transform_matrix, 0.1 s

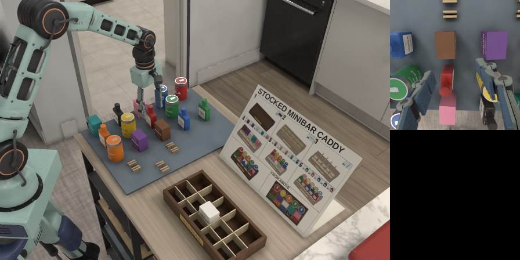R 358 425 1018, 5 0 -100, -61 -80 -3, 69. Base. Camera 541 -671 1909, -1 74 -67, 100 4 2
matrix: 0.794 -0.605 0.053 0.358 -0.606 -0.795 -0.001 0.425 0.043 -0.031 -0.999 1.018; gripper: 0.069
base: 0.000 0.000 0.000

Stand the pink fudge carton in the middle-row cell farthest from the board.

matrix: 0.706 -0.707 0.027 0.333 -0.708 -0.707 -0.001 0.472 0.019 -0.018 -1.000 1.012
